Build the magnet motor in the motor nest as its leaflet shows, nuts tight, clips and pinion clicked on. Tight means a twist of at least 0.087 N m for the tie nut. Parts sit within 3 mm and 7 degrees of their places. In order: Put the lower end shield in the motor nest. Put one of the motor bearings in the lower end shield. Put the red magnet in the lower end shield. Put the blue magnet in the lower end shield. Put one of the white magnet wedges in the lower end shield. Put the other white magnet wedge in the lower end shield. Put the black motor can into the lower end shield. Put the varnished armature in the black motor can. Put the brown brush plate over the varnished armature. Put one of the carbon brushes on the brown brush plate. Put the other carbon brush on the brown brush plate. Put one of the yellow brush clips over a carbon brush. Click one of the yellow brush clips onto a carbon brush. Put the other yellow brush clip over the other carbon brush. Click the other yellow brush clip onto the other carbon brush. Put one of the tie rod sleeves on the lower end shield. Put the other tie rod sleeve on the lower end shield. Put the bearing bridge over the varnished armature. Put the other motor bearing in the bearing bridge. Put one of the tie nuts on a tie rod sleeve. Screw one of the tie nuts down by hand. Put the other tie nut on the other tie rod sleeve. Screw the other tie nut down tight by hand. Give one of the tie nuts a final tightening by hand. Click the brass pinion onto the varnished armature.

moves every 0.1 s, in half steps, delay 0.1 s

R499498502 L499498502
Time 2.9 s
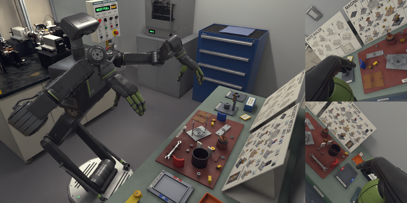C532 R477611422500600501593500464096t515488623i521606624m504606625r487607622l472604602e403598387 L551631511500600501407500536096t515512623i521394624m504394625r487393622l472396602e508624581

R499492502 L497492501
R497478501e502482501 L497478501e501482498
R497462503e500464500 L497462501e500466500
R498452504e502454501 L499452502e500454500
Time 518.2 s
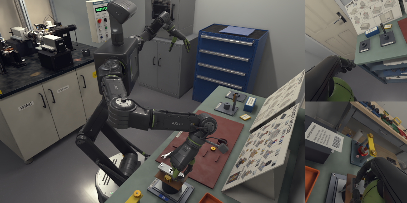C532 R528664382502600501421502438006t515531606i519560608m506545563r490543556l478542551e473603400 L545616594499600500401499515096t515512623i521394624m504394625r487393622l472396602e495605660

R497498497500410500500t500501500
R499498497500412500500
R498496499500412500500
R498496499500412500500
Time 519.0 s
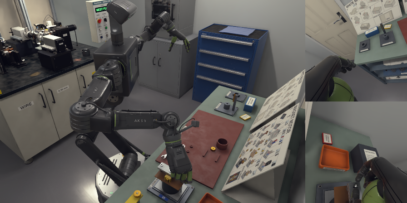C532 R528664381501600501539501408006t516532606i519562608m506544566r490541558l478540552e441605398 L544616594499600500401499515096t515512623i521394624m504394625r487393622l472396602e496605659

Ri499500500m500500506r500500503l500500502 Le497494503
Rr500500502l501500502
R500498500r500500502
R498500499503504499500m500500501r500500502
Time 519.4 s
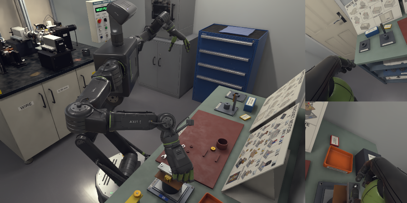C532 R528663381501600500548500412006t517532606i518562608m506543573r490540562l478539556e439606398 L544616594499600500401499515096t515512623i521394624m504394625r487393622l472396602e496605659

R497500501503518499500r500500502l500500502
R499500502500532500500r500500502
R501500503500524500500r500500502l500500502
hold
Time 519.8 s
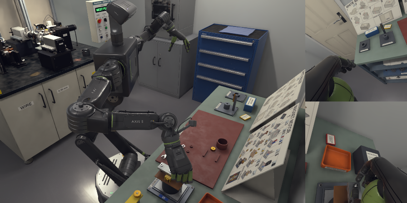C532 R528664381502600502536501407006t517532606i518562608m506543574r490540565l479539558e442605398 L544616593499600500401499515096t515512623i521394624m504394625r487393622l472396602e496605659

hold
Rt501505500i501495500
hold
Rt500504500i500495500
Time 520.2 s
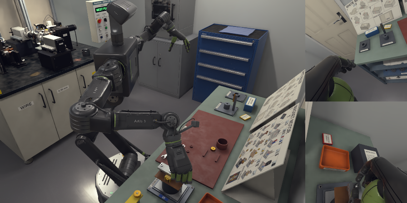C532 R528664381502600502533501406004t517533606i518561608m506543574r490540566l479539560e443605397 L544616594499600500401499515096t515512623i521394624m504394625r487393622l472396602e495605659

R500498500t500498500i500495500
Ri500497500
Rt501502498i501497498m500500499r500500499l500500499
R499500502500502500500r500501498
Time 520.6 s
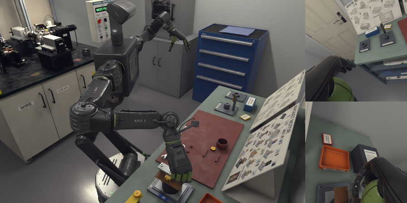C532 R528664381502600502533501406001t518533607i519556608m506543574r490540566l479539560e443605397 L544616594499600500401499515096t515512623i521394624m504394625r487393622l472396602e495605659

R499498502500514500500t500505498i501497498m500500498l500500498
R499498502500526500500i500496498r500500498
R499498502500532500500t500505498i500495498m500500498
R499498502500534500500t501506498i501495498r500500498l501501499
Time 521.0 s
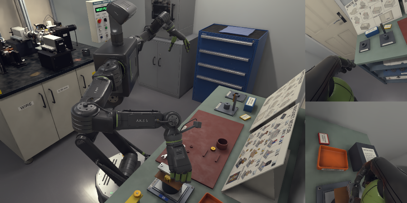C532 R528664381502600502523501403000t517534606i519556607m506543572r490541564l478539558e445605397 L544616594499600500401499515096t515512623i521394624m504394625r487393622l472396602e495605659

R497500501500534500500t501506497i501494497m500500498l501501499
R497500501500534500500t502507497i502493497l500501498
R497500501499534502500t502508496i501493496m500500498r500501499
R499500502499534502500i501492496l500500499
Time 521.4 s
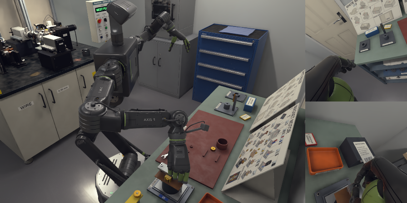C532 R528664381503600502498502400000t517535606i519555608m507543570r490541562l479540556e451605397 L544616594499600500401499515096t515512623i521394624m504394625r487393622l472396602e495605659

R499500502500532500500t502509496i501491495r500500499e534490501 Le502500501
R497500501500532500500t503510496
R497500501500534500500t504510495i502490494
R497502501500534500500
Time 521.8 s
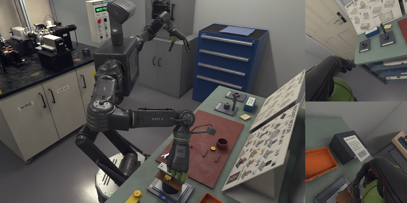C532 R528664381502600502474502403000t515535606i520555608m507543569r490541561l478540555e458603397 L544616594499600500401499515096t515512623i521394624m504394625r487393622l472396602e496605659

R499502502502534501500t505512494i501489493m500501499r500501499l500500499
R499502502502532501500
R497502501499520502500t505513493i501487492
hold
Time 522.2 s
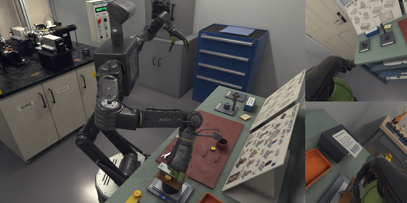C532 R528664381503600502451503413001t516534606i518556608m507544568r490542560l478540555e464603398 L545616594499600500401499515096t515512623i521394624m504394625r487393622l472396602e495605659

Rt505515492m500500499r500500499
Ri503486491l501500499
Rt504512494i502489493
Rt502504498i501496498l500501500
Rt500499500i500501500m500500501r500500501l499500501
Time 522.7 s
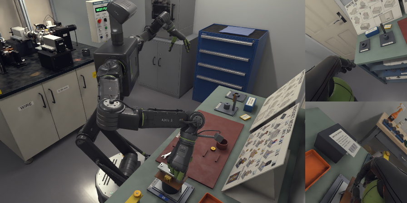C532 R528664381502600501448502414001t516534607i519556608m507544567r490542559l479540554e465603398 L545616594499600500401499515096t515512623i521394624m504394625r487393622l472396602e495605659

Rt500496501i500503500
Rt500495500i500505500
hold
hold
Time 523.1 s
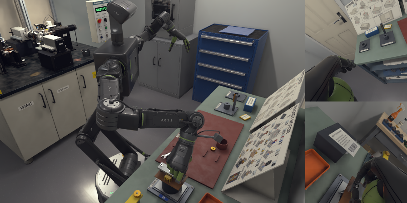C532 R528664381502600501448502414006t516530607i519559608m507544568r490542560l478540555e465603398 L544616594499600500401499515096t515512623i521394624m504394625r487393622l472396602e495605659

Rt500501500
Ri499502501
hold
R499498502501494498500
R497498501501466498500
R496496498500436500500i500501501
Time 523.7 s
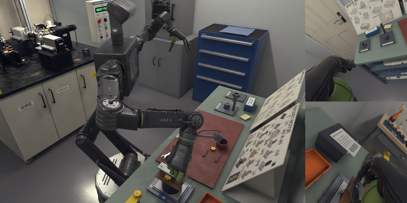C532 R528664381502600502453502412007t516531606i518561608m507544568r490542560l478540555e465603398 L545616594499600500401499515096t515512623i521394624m504394625r487393622l472396602e496605659

R496496498500422500500
R498496499500424500500
R498498499500452500500t501501500i500501500m500500502r500500502l501500501
R497498501501482498500m500499504l501500502
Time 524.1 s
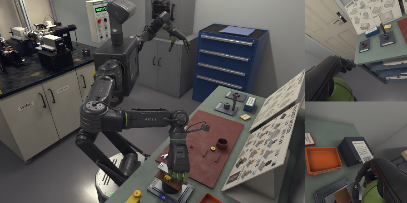C532 R527664381501600502504502400007t516531606i518562609m507544568r490542560l478540555e452604397 L544616594499600500401499515096t515512623i521394624m504394625r487393622l472396602e495605659

Ri500500499m500499505
Rr500500502l500500502
R500498500500496500500m500500502
R500500500500476500500r500500502l500500502
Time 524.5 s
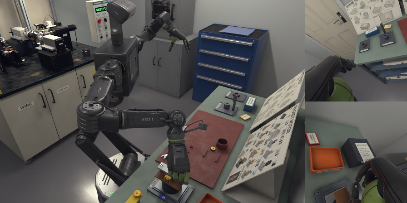C532 R528664381502600502508502400006t517532607i518562608m507543573r490542563l478540557e449604397 L544616594499600500401499515096t515512623i521394624m504394625r487393622l472396602e495605659

R501500503500456500500m500500501
R499498502498466499500r500499501
Rr500499501l500499501
R499498502500498500500
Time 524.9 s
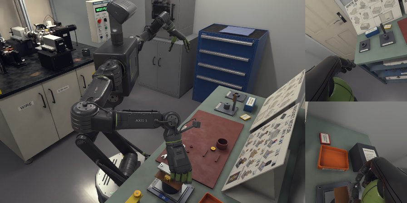C532 R528664381502600501529501404006t517532606i518562608m507543574r490541565l478540559e444605397 L544616594499600500401499515096t515512623i521394624m504394625r487393622l472396602e496605659

Rt501505500i500495500r500499501l501499501
hold
Ri500495500
Rt500498500i500495500
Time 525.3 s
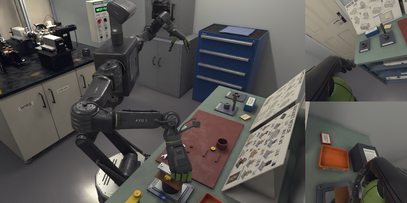C532 R528664381501600502530501405001t518535607i518558608m507543574r490540566l479539560e444605397 L544616594499600500401499515096t515512623i521394624m504394625r487393622l472396602e496605659

Ri500499500
Rt500502498i501497498m500500499r500500499l500500499
R499500502500502500500m500500498r500501498l500500498
R499498502500514500500t501504498i501496498
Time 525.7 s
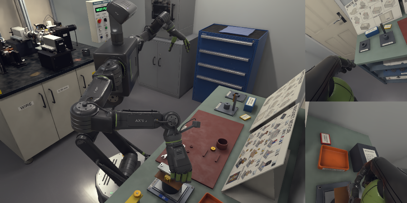C532 R528664381502600502529501404001t518534606i519556607m507543573r490540565l479539559e444605397 L544616593499600500401499515096t515512623i521394624m504394625r487393622l472396602e496605659

R499498502500526500500t500504498m500500498
R499498502500532500500t500505498i500495498r500500499l500501499
R499498502500534500500t501506498m500500498r499500498l500501498
R499498502500534500500t501506497i501494497
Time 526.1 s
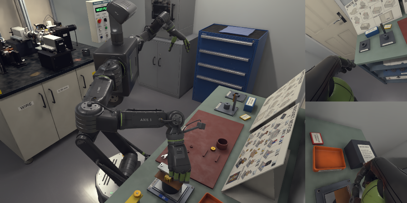C532 R528664381502600502511502401000t517534606i519556607m507543571r490541564l479539557e448604397 L544616594499600500401499515096t515512623i521394624m504394625r487393622l472396602e496605659

R499500502500534500500t502507497i501493497
R497500501500534500500t502508496m500500499r500500499
R497500501499532502500i501492496m500501498l500500499
R497500501499532502500t503509496i502491495
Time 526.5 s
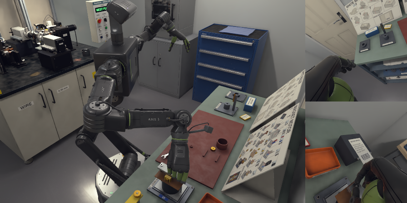C532 R528664381502600502485502401000t516535606i519556608m507543570r490541562l478540556e454604397 L544616594499600500401499515096t515512623i521394624m504394625r487393622l472396602e495605659

R497500503500534500500r500501499
R497500503500534500500t503510495i502490494
R497502503500534500500t503511495i501489493l501500499
R497502503500534500500e532496502
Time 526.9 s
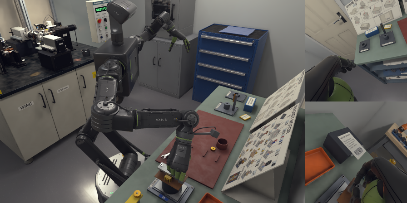C532 R528664381502600501462502408001t516535606i519556608m507544568r490541561l478540555e461604397 L545616594499600500401499515096t515512623i521394624m504394625r487393622l472396602e495605659

R497502503500532500500t504512494i502488492m500500499r500500499
R497502503502520501500
Rt505513493i501487491r500500499
hold
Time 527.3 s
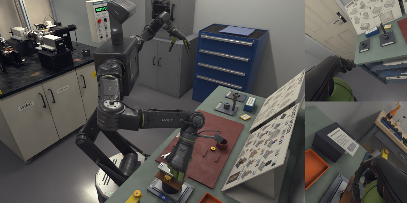C532 R528664381502600502445503416000t516535606i522556608m507544567r490541560l479540554e466604398 L545616594499600500401499516096t515512623i521394624m504394625r487393622l472396602e495604660

Rt505514493i500486491m500500499l500501499
Rt504511495i501489494
Rt502504498i501496498l501500500
Rt500499500i501501500m500500501l500499501
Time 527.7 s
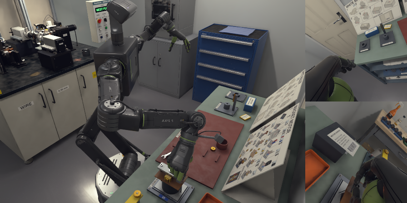C532 R528664381502600502445503416000t516535606i520556608m507544567r490541560l478541554e466604398 L545616593499600500401499515096t515512623i521394624m504394625r487393622l472396602e495604660

Rt499497500i500503500
Rt499495501i500505500
Rt500497500
Rt500500499
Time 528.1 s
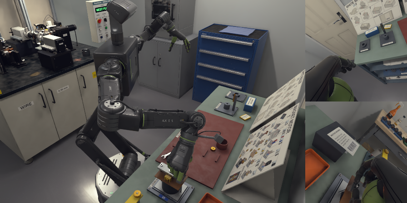C532 R528664381502600502445503416005t516531606i521559607m507544568r490541560l478540555e466604398 L545616594499600500401499515096t515512623i521394624m504394625r487393622l472396602e495604660

Rt500501500i500502501
Rt500501500
hold
R498498499500494500500
R498498499500466500500
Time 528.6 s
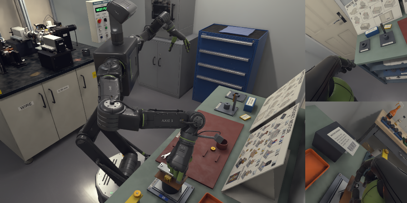C532 R528664381502600502446503416005t516532606i521560607m507544568r490541560l478540555e466604398 L545616594499600500401499515096t515512623i521394624m504394625r487393622l472396602e495604660

R496496498500436500500i500501501
R496496500500420500500
R497496501500422500500i499502501r500500501
R500496500499452497500t501500500i499501500m500499503r500500502l501500502
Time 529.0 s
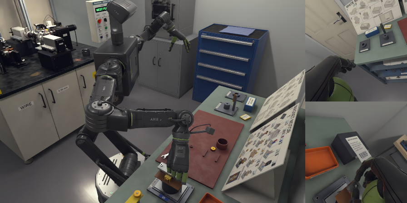C532 R527664381501600502490502401006t516532606i521561608m507544568r490541560l478540555e456604397 L544616594499600500401499515096t515512623i521394624m504394625r487393622l472396602e495604660

Ri498501499m500499505r500498503
R499498502500498500500r500498503l500500502
Rm499500503r500499503l500500502
Ri499500500m499500502
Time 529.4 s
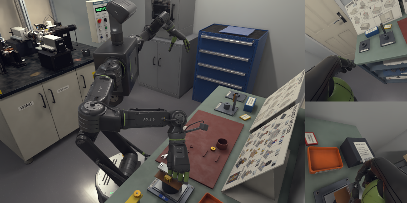C532 R527664381501600501504501400005t517532606i519562608m507543572r490540563l478540557e450604397 L544616594499600500401499515096t515512623i521394624m504394625r487393622l472396602e495604660

R500498500501498498500r500500502l500500502
R500498500501488498500r500500502
R500500500498478499500t501500500
R499498502498482499500
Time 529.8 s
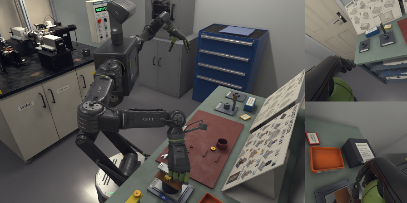C532 R528664381502600502510501401005t517532606i518562608m506543574r490540566l478540559e449604397 L544616594499600500401499515096t515512623i521394624m504394625r487393622l472396602e495604660

R499498502500492500500
hold
Rt500505500i501495500
Rl501499501
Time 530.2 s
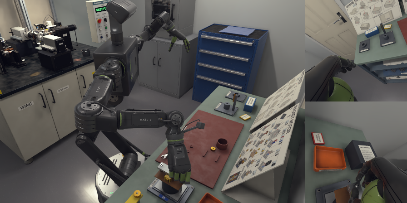C532 R528664381502600501516501401005t518532606i518562608m506543574r490540566l478540559e447604397 L544616594499600500401499515096t515512623i521394624m504394625r487393622l472396602e495604660

Ri501495500
Rt500498500i500495500
Rt500497500i500495500
Rt500501498i500497498l500500499
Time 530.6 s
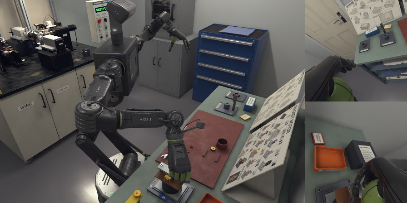C532 R528664381502600501516501401000t517534606i519556608m506543574r490540566l479539560e447604397 L544616594499600500401499515096t515512623i521394624m504394625r487393622l472396602e495604660

Rt501505498i501496497m500500498r500501498l500501498
Rt500503498i500498498
R499498502500502500500t501505498i501496498m500500498r500500497l500501498
R497498501500514500500i501495498m500500498r500500498l500500498
R497498501500526500500t500506498m500500498r500500497l500500498
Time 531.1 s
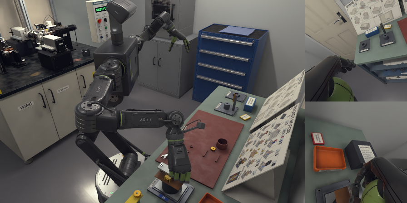C532 R528664381502600501514501401000t518534606i519556608m506543572r490540564l479540558e448604397 L544616594499600500401499515096t515512623i521394624m504394625r487393622l472396602e495604660

R499498502500532500500i501494497m500500497l500500498
R499498502500534500500t501507497i501493496r500501497l500501498
R497500501500534500500t501508497i501492496m500500497l500501498
R497500501500534500500t502509496i501491495m500501498
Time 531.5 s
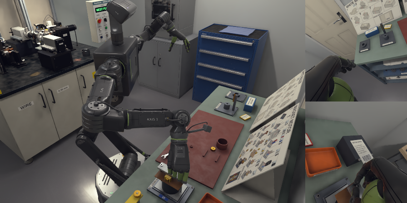C532 R528664381502600501490502400000t516535606i519556608m506543568r490541561l478540555e453604397 L544616594499600500401499515096t515512623i521394624m504394625r487393622l472396602e495604660

R497500501500534500500m500501498r500501498l500500498
R497500501500534500500t503510495i502490494m500501498e532494502 Le502500501
R497500503499534502500t504511495i502489494
R497500503499534502500i502489493l501500500
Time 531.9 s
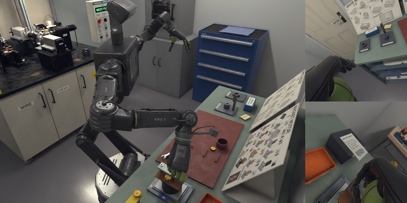C532 R528664381503600501466502406000t515535606i518556608m506544566r490542558l478541553e460604397 L545616594499600500401499515096t515512623i521394624m504394625r487393622l472396602e495604660

R495500502500532500500t505512494i503488493m500500501
R495500502500532500500i502488492r499500501
R497502503502534501500t504513493i501487492l500500501
R494502504502532501500t504515492
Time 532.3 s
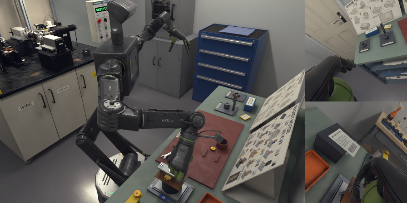C532 R528664381502600501444502417001t516534607i519555608m506544566r490542559l479541553e466604398 L545616593499600500401499515096t515512623i521394624m504394625r487393622l472396602e495604660

R493500506500520500500i503487492
Rt505516491i503486491
hold
Rt506517490r500500499l500500499
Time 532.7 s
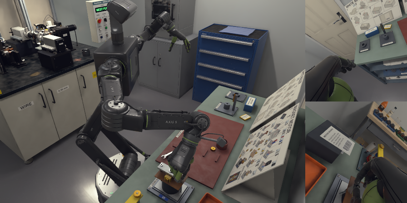C532 R528664381502600501434503425000t515534607i519555608m506544566r490542559l478541554e469604399 L545616593499600500401499515096t515512623i521394624m504394625r487393622l472396602e495604660

Rt504513493i502489493
Rt502505498i501496498l501500500
R496500505t499499500i499501500r500500501l500500501
Rt498496500i497504500r500500501
Rt499494502i499505500
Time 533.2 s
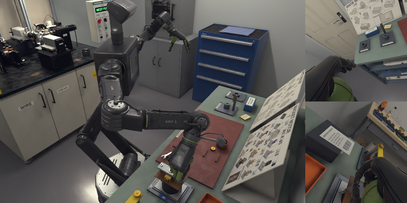C532 R528664381502600501434502425000t516535607i520555608m506544566r490542559l478541553e469604399 L544616593499600500401499515096t515512623i521394624m504394625r487393622l472396602e495604660

Rt500495500i499504500
Rt500499500
hold
hold
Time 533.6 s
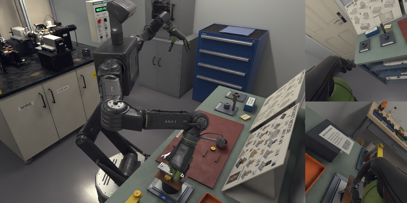C532 R527664381502600501434502425008t515529607i518560608m506544566r490542560l478541554e469604399 L544616594499600500401499515096t515512623i521394624m504394625r487393622l472396602e495604660

Rt500501500
R497500501500494500500
R497498501500466500500
R496498500500436500500
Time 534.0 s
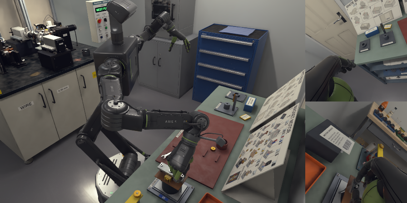C532 R528664381502600501436502424006t515531607i518560608m506544566r490542560l478541554e468604399 L545616594499600500401499515096t515512623i521394624m504394625r487393622l472396602e495604660

R496496500500420500500
R496496498500422500500
R496496498501452498500i500502501m500500502r500500501l501500501
Rt502500500i500502500r500499503
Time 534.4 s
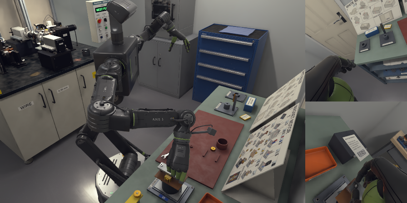C532 R527664381501600501482502402006t515531607i518560608m506544566r490542560l478541554e456604397 L544616594499600500401499515096t515512623i521394624m504394625r487393622l472396602e495604660

R502498501498498499500m500501503r500498503l500500502
R502498501m500499505r500498503
R499498502500500500500m500500502r500499503l500500502
Rm500500502
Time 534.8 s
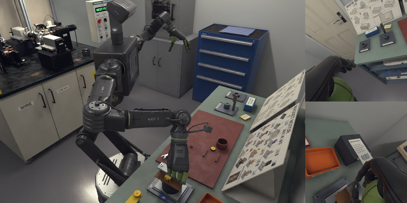C532 R527664381502600501490501401007t517531607i518562608m506544570r490540563l478541556e454604397 L544616594499600500401499515096t515512623i521394624m504394625r487393622l472396602e495604660

R497494501m500500502l500500502e496514500 Le516518494
R497486501m500499503r500501501
R497476501m500500502
R500460500m500500501l501499501
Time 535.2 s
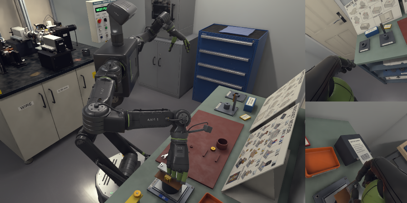C532 R527663381502600501490502401007t517531607i518563608m506544573r490540565l478541558e453606397 L544616594499600500401499515096t515512623i521394624m504394625r487393622l472396602e497607659

R499462502r500500501
R499474502
hold
Rl500499501
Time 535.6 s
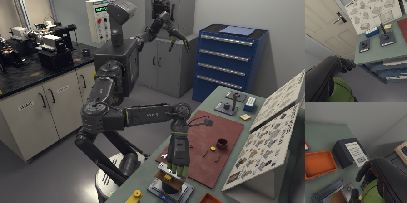C532 R527656381502600501490501401007t517531607i518563608m506544574r490540566l478540559e453605397 L544616594499600500401499515096t515512623i521394624m504394625r487393622l472396602e497606659

hold
R499496502t500496500i499504500
R504476510500498500500
R515456521500492500500
R534464544500482500500
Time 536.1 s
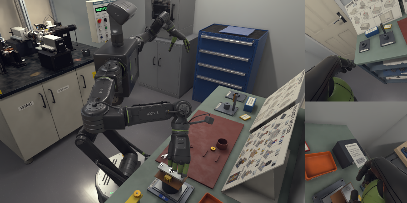C532 R528653382502600501491502400012t517528607i517566608m506544574r490540566l478539560e453605397 L544616593499600500401499515096t515512623i521394624m504394625r487393622l472396602e497606659

R550486566500474500500
R560508579500472500500
R562522580500470500500e556498506
R561526577500470500500e557498509 Le502502501
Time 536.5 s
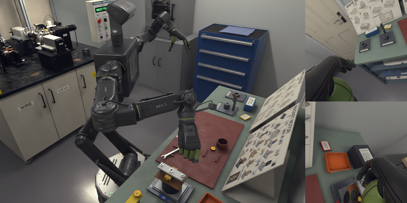C532 R539652396501600501510501400013t517527607i517567608m506544574r490540566l478539560e462605397 L544616594499600500401499515096t515512623i521394624m504394625r487393622l472396602e497606659

R559526577501470498500e558502511
R558526579501470498500e559506514
R558526579500470500500
R557526576500472500500
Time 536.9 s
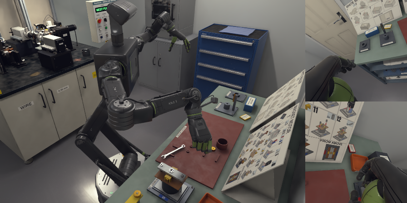C532 R552658413501600502532501405013t517527607i517567608m506544574r490540566l478539560e474605400 L545616594499600500401499515096t515512623i521394624m504394625r487393622l472396602e497607659

R559526577501470498500
R559526577501470498500
R556532573500472500500e562512533
R550542566500474500500e556510532
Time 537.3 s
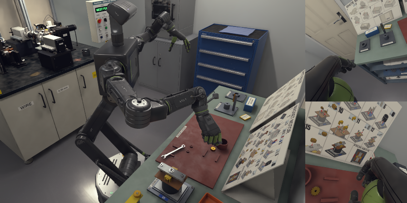C532 R566664429501600502552501414013t517527607i517567608m506544574r490540566l478539560e488607405 L545616594499600500401499515096t515512623i521394624m504394625r487393622l472396602e497607659

R541550556501478498500
R526554537501486498500
R512548518501494498500
R502530505501498498500
